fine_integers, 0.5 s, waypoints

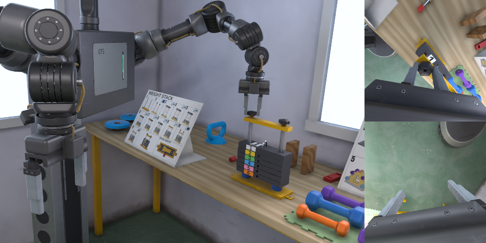R 353 -550 1015, 0 0 -100, 0 100 0, 110. L 595 234 1036, 0 0 -100, 99 13 1, 35. Base. Camera 754 -1021 1308, -32 91 -25, 94 34 3
35336,-54991,101459,-1,31416,-3,11000,59465,23395,103595,20672,23637,87,3525,0,0,0

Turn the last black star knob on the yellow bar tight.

35360,-55037,101424,0,31416,0,11000,59439,23369,103619,30116,8928,7,2742,0,0,0
